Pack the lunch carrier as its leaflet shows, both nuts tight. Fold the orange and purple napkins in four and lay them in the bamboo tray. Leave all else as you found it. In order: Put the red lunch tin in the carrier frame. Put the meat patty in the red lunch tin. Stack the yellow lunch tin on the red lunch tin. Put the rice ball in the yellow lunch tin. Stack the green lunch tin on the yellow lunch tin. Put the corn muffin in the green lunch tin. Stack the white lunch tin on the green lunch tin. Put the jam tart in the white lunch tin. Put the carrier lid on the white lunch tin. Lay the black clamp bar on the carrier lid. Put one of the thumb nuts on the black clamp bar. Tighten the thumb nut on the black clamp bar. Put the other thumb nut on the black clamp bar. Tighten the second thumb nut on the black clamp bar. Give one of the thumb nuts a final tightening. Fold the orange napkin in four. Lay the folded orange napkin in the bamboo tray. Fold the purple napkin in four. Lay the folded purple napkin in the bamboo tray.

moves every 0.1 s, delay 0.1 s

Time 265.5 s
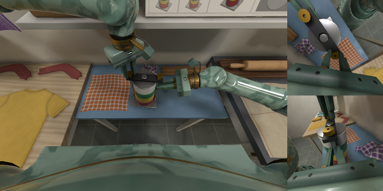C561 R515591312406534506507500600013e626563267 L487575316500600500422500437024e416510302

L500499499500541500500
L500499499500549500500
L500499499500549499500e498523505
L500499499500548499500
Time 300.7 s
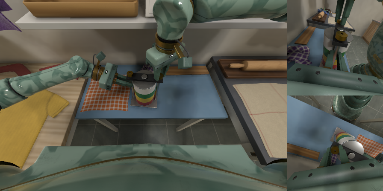C561 R517577313500600500419500442024e588515303 L488591317594534489488500401012e382562276

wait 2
R500500500500519500500
R500500500500539500500
R500500499500545500500
R500500499500545501500
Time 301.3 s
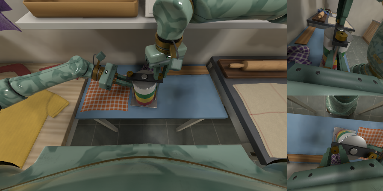C561 R517577313500600500403500476024e588516304 L488591317594534489488500401012e382562276

R500500499500545501500
R500500499500546500500
R500500499500546500500
R500500499500545501500
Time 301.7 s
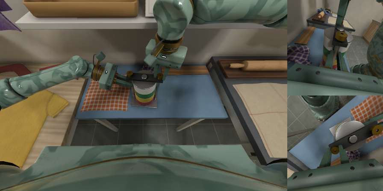C561 R517577313500600500410500544024e589519304 L488591317594534489488500401012e382562276

R500500500500545501500
R500500500500545500500e500512502
R500500500500545500500
R499500500500542501500
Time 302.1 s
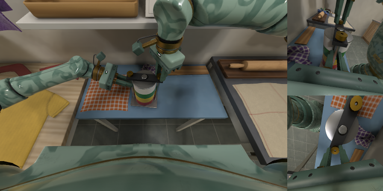C561 R517577313500600500459500591024e589523305 L488591317594534489488500401012e382563276

R499500500500526501500
R499500500500509500500
hold
hold
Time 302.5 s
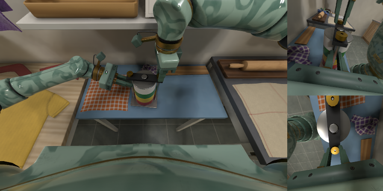C561 R517577313500600500491500600024e589526306 L488591317594534489488500401012e382563276

R499500500500499500512
hold
hold
hold
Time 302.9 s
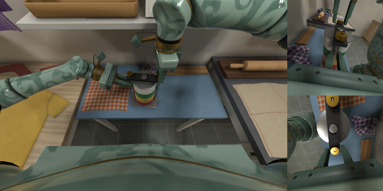C561 R517577313500600500490500600036e589526306 L488591317594534489488500401012e382563276

R501499499500490500500
R501499499501471500500
R500499500501458500500
R500500500500455500500
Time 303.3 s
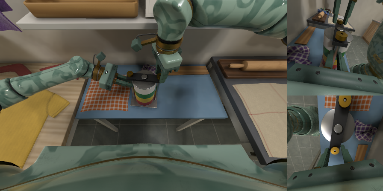C561 R517577313500600501462500592036e589524305 L488591317594534489488500401012e382563276

R500499499500455500500
R500499499500455500500
R500499499500455500500
R500500499500455500500e500495499
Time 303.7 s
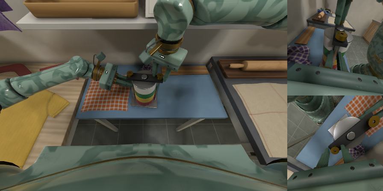C561 R517577313500600500416500554036e589520304 L488591317594534489488500401012e382563276

R500500500500454499500
R500500500500454499500
R499499499500455500500
R500499499500455500500
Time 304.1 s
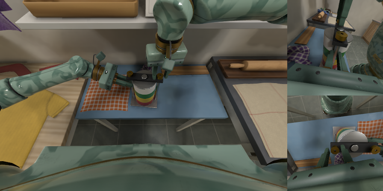C561 R517577313500600500402500478036e589516304 L488591317594534489488500401012e382562276

R500499500501465500500
R501499499500484500500
hold
R500500500
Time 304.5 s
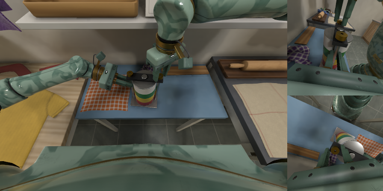C561 R517577313500600500419500442036e588514303 L488591317594534489488500401012e382562276

hold
hold
R500499499500500500464
hold
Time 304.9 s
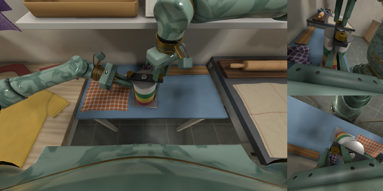C561 R517577313500600500419500442034e588514303 L488591317594534489488500401012e382562276

hold
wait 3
R500499500500510500500
R500499500500519500500
R500499500500522500500
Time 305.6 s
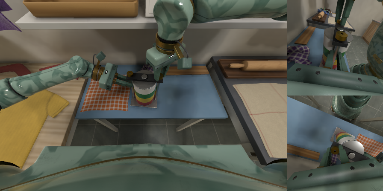C561 R517577313500600500415500447024e588514303 L488591317594534489488500401012e382562276

R500499500500523500500
R500499500500523500500
R500499500500523500500
R500499500500523500500e502506501
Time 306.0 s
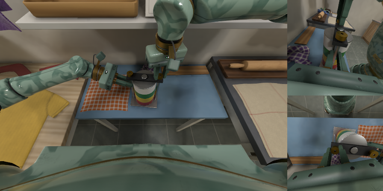C561 R517577313500600500402500479024e588516304 L488591317594534489488500401012e382562276

R500499500500521500500
R500499500500512500500
hold
hold
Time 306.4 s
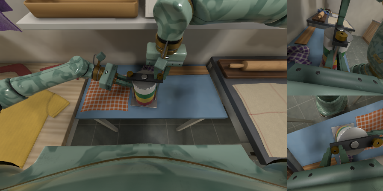C561 R517577313500600500400500507024e589518304 L488591317594534489488500401012e382563276

R500499500500510500500
R500499500500520500500
R500499500500522500500
R500499500500522500500
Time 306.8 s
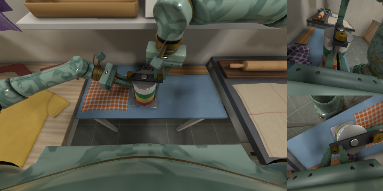C561 R517577313500600500403500523024e589519304 L488591317594534489488500401012e382563276

R500499500500523500500
R500499500500523500500
R500499500500522500500
R500499500500521500500
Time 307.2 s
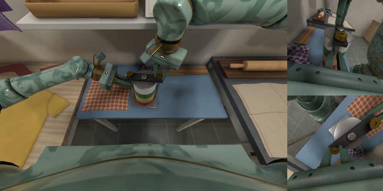C561 R517577313500600500416500554024e589520305 L488591317594534489488500401012e382563276

R500499500500513500500
hold
hold
R500499500500509501500
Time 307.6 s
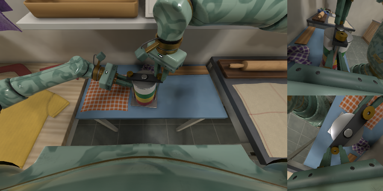C561 R517577313500600500429500570024e589521305 L488591317594534489488500401012e382563276

R500499500500519501500
R500499500500522500500
R500499500501522500500e498508502
R500499500501523500500
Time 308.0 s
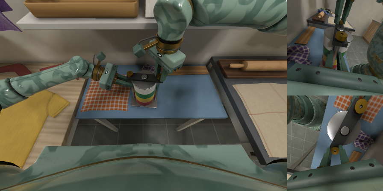C561 R517577313500600500443500582024e589522305 L488591317594534489488500401012e382563276

R500499500500523500500
R500499500500522500500
R499499500500521500500
R499499500500513500500
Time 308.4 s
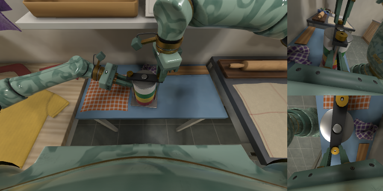C561 R517577313500600500475500597024e589525305 L488591317594534489488500401012e382562276

hold
hold
R500499500500500501512
hold
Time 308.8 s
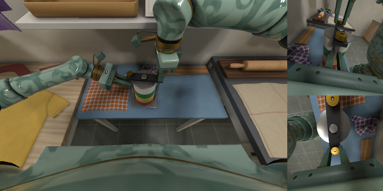C561 R517577313500600500490500600024e589526306 L488591317594534489489500401012e382562276

hold
hold
R500500499500496499500
R500500499501478499500
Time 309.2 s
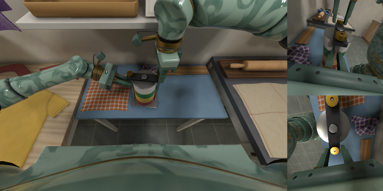C561 R517577313500600500491500600036e589526305 L488591317594534489488500401012e382562276

R500499499501459500500
R500499499500450500500
R500499500500449500500
R500499500500449500500
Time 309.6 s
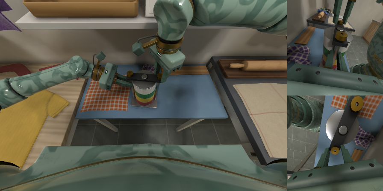C561 R517577313500600500442500581036e589522305 L488591317594534489488500401012e382562276

R500499499500449500500
R500500499500449499500
R500500499500453499500
R500499500500471500500
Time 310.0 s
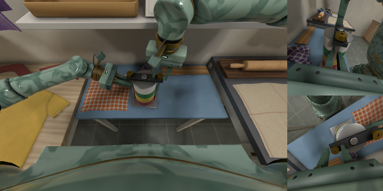C561 R517577313500600500401500516036e589517304 L488591317594534489488500401012e382562276

R500499500500490500500
hold
hold
R500500499500500500464
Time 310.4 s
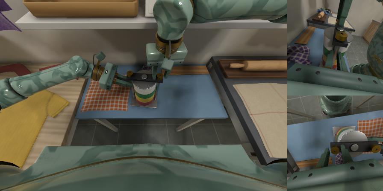C561 R517577313500600500401500490036e588516304 L488591317594534489488500401012e382562276

hold
hold
hold
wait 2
R500499500500504500500
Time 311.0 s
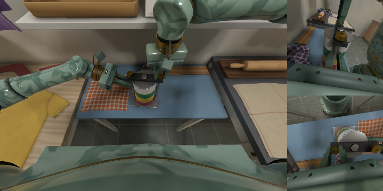C561 R517577313500600500401500490024e588516304 L488591317594534489488500401012e382562276

R500499500500507500500
R500499500500508500500
R500499499500508500500
R500499499500508500500e501505501
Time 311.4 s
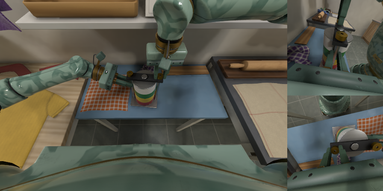C561 R517577313500600500400500497024e588516304 L488591317594534489488500401012e382562276

R500499499500508500500
hold
hold
R500499500500504501500
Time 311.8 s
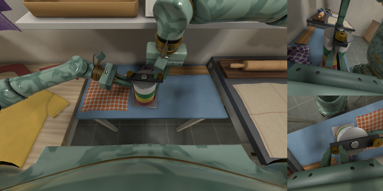C561 R517577313500600500400500507024e588517304 L488591317594534489488500401012e382562276

R500499500500508501500
R500499499501509500500
R500499499501508500500
R500499499500508500500
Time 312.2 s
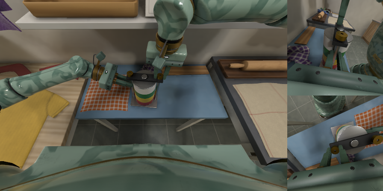C561 R517577313500600500401500515024e589518304 L488591317594534489488500401012e382562276

R500499499499508500500
R500499500500505500500
hold
hold
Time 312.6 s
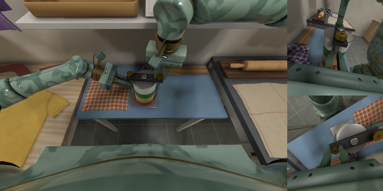C561 R517577313500600500403500524025e589518304 L488591317594534489488500401012e382562276

R500500500500504500500
R500500500500508500500
R500500499500508500500
R500500499500508500500
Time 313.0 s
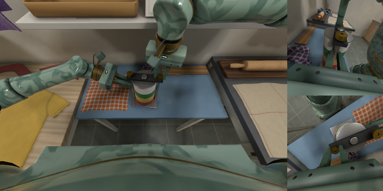C561 R517577313500600500404500527025e589518304 L488591317594534489488500401012e382562276

R500500499500508501500
R500500499500508501500
R500499500500505500500
hold
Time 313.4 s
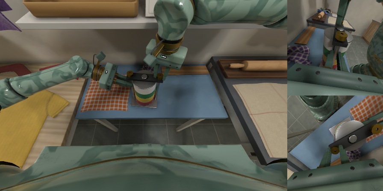C561 R517577313500600500408500539025e589519304 L488591317594534489488500401012e382562276

hold
R500499500500510500500
R500499500500520500500
R500499499500522500500
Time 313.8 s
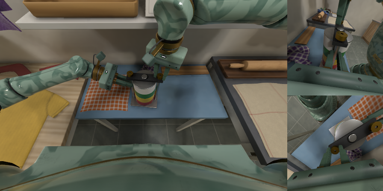C561 R517577313500600500412500547025e589519304 L488591317594534489488500401012e382562276

R499500499500522500500
R499500499500523500500
R500500500500522500500
R500500500500514500500
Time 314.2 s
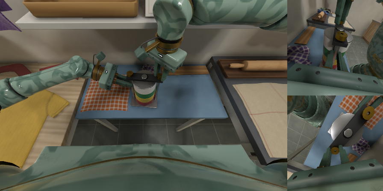C561 R517577313500600500432500573025e589521305 L488591317594534489488500401012e382562276

hold
hold
R500500500501500501515 L500499500500500500527
hold
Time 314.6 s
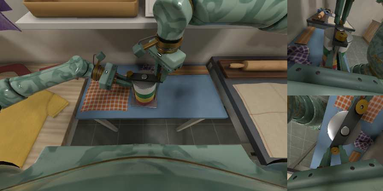C561 R517577313500600500442501581025e589522305 L488591317594534489488500401012e382562276

R500499499500500500500
hold
hold
hold
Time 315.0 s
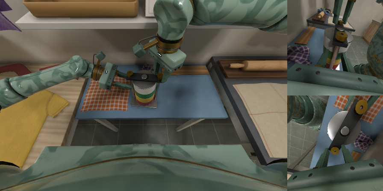C561 R517577313500600500442500581040e589522305 L488591317594534489488500401039e382562276

R499500499 L497500500
L494500500
R498499498 L490499500
R497498497 L488499500500501501500
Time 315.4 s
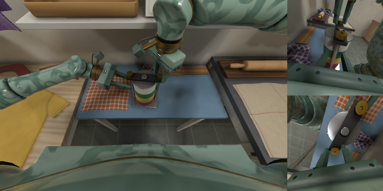C561 R517577313500600500442500581040e589522305 L486591317594534489488500401039e382562275

R497498497 L487499499501501502500
R497499497 L487500498504502502500
R497499497 L487502497508504504500
R497499497 L488503495511506507500
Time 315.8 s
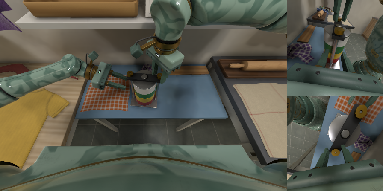C561 R515576312500600500442500581040e587521305 L480591317592537488486504401039e379560273

R497498497 L489503493512507508500
R497498497 L489503492513507508500
R497497497500502500500 L488504493513507508500
R496496496500503500500 L488504493513507508500
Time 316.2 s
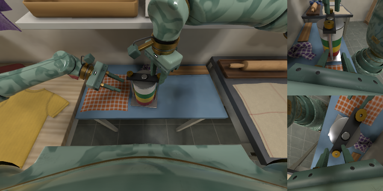C561 R514576311500600500442500581040e586521306 L476592314587548487476518405039e376557271

R496496496500504500500 L488504493513507508500
R496495496500504500500 L488504493513507508500
R495495495500504500500 L488504493513507508500
R495495495500505500500 L488504493513507508500
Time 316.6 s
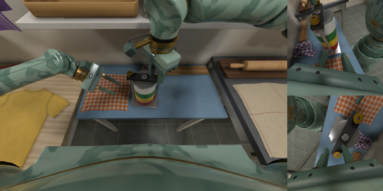C561 R512574309500600500446500584040e584520306 L470594312579561490463533413039e374553268

R496495496500505500500 L489504494512508508500
R496495496500504500500 L491504495511509508500
R496495495500504500500 L493503496510511507500
R496495494500505500500 L493503496509513506500
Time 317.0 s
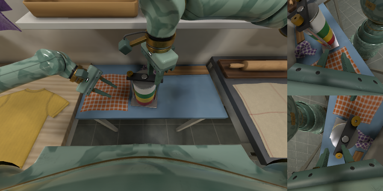C561 R510572307500600500453500588040e582519307 L465596309568573493446543428039e372551266

R496496494500506500500 L494503497508514506500
R497497494500507500500 L495503497508514506500
R497498495500508500500 L495503497508513506500
R497498495500509500500e497505502 L494503497508513507500
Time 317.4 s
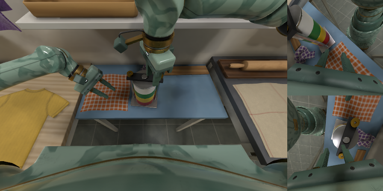C561 R508570305500600500462500593040e581519307 L463598308559580490429546447039e373550268

R498499494500509501500 L493503498508513507500
R498499494500508501500 L494503498508513506500
R498499494500508500500 L495503498508513506500
R497499494500508500500 L494503498508514506500
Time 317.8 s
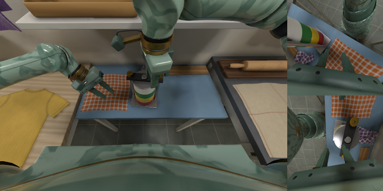C561 R507570303500600500473500596040e579521308 L460599307550586489417544465039e374550270

R498499494500508500500 L493503498508514506500
R498499494500508500500 L494503498508513506500
R498499494500508500500 L494503498508513507500
R498499494500508500500 L494503498508513507500
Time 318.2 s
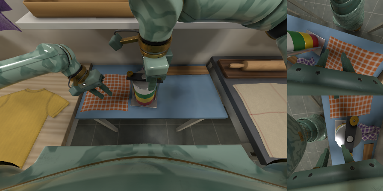C561 R506569300500600500487500599040e578521308 L457601306538592491408537492039e375550271

R498499494500508500500 L494502499508513506500
R498499494500508500500 L495502499508512506500
R498499495500507500500 L496502499507510505500
R499499497500505500500 L497501499505507503500
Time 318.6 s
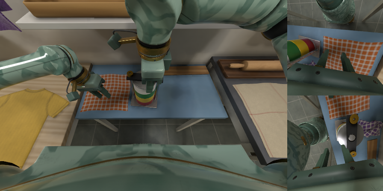C561 R505569298500600500498500600040e577522308 L455602306529596496405529512039e375549273

L498500499502504502500
R500500499
hold
hold
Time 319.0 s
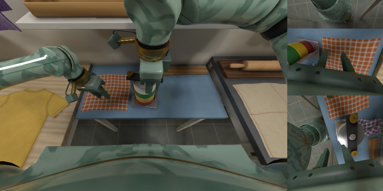C561 R505569297500600500503500600040e576522309 L454603306525597498405525520039e376549273

hold
B500501501
B500503505
B501504509
B501505512
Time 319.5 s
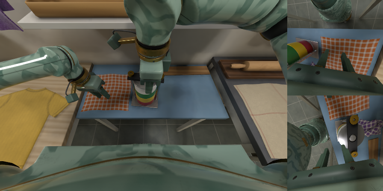C561 R505569297500600500503500600040e576522308 L454603306525597498405525520039e376549273

B501507514
L500500499 B501507515
B501507515
B501506514
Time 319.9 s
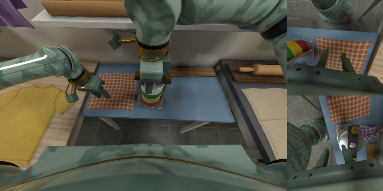C561 R505569297500600500503500600040e576522309 L454603306525597498405525520039e376549273

B501505512
B501504509
B500503505
hold
